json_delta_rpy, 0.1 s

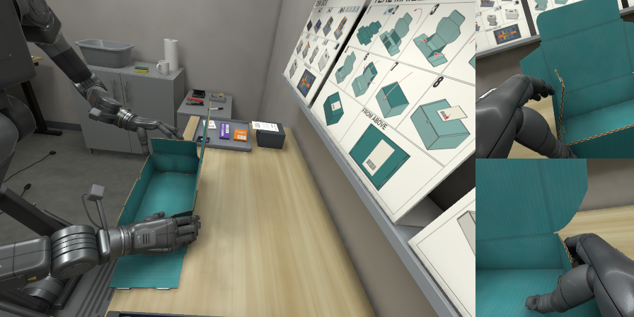R 496 -112 836, 25 78 -58, 96 -11 27, 82, tips 30 2 125, 20 100 125, 4 97 125, -12 94 121, -26 96 107. L 409 96 906, 55 -38 -74, -83 -13 -55, 96, tips 15 14 122, 21 -101 125, 4 -106 125, -12 -107 122, -28 -104 102. Base. Camera 591 -503 1303, 7 83 -55, 99 0 13

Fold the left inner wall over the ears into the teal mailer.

{"right": {"position": {"x": 0.0, "y": 0.3, "z": 0.1}, "grip": 0.90}, "left": {"position": {"x": 0.8, "y": -2.7, "z": -1.0}, "rotation": {"roll": 1.7, "pitch": 1.5, "yaw": -1.7}, "grip": 0.89, "index": {"index_x": -0.2, "index_y": 1.1, "index_z": 0.4}, "ring": {"ring_x": 0.0, "ring_y": 0.0, "ring_z": -1.0}}}
